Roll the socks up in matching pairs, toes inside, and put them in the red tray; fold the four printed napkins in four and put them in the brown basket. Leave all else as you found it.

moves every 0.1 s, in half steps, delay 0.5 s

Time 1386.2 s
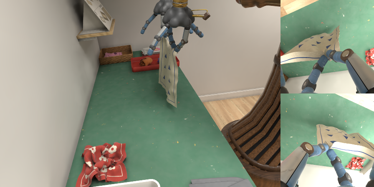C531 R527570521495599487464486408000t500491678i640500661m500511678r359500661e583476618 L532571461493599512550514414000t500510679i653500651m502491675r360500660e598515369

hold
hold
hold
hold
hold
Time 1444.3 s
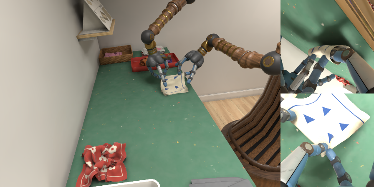C531 R520643533526597502404526492000t500489679i640500661m500507675r359500661e576530590 L552643536430571493570571506000t500511679i639500661m501493675r360500660e637592442

R498510526 L500512526
R500512524 L502510526
R501506514 L501504516
R502500504 L502500504
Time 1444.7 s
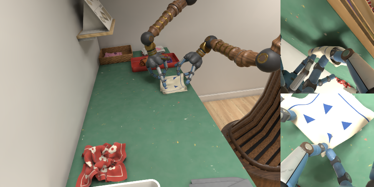C531 R519647539526597502404526492000t500489679i640500661m500507675r359500661e577531591 L551647542429571494570571506000t500511679i639500661m501493675r360500660e634590447

hold
R502496498
hold
hold
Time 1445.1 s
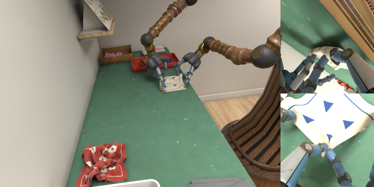C531 R519650544526597502404526492000t500489679i640500661m500507675r359500661e579533593 L551650547429571493570571506000t500511679i639500661m501493675r360500660e631588452

L504498498
R502496496
hold
hold
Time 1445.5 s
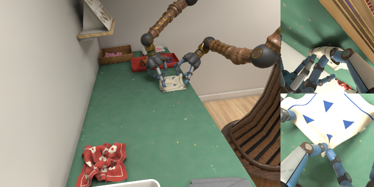C531 R519650545526597502404526492000t500489679i640500661m500507675r359500661e579533593 L551650547430571494570571506000t500511679i639500661m501493675r360500660e631588452

hold
R500500506 L502500506
R501502514 L501500512
R501502516 L501500516
R501502516 L501500516
R501502516 L501498516e483488515
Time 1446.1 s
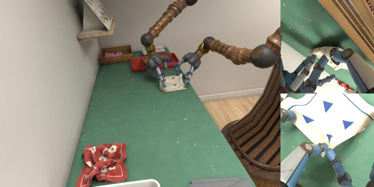C531 R519650544526597502404526492000t500489679i640500661m500507675r359500661e579533593 L551650547430571494570571506000t500511679i639500661m501493675r360500660e631588452

R501504516 L503498514e483488515
R499504514 L501500514
R501502514 L501500514
L503498508
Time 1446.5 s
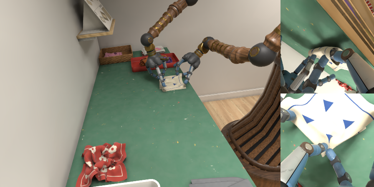C531 R519651548526597502404526492000t500489679i640500661m500507675r359500661e579533594 L551650550429571494570571506000t500511679i639500661m501493675r360500660e629586455

R502498502
hold
hold
hold
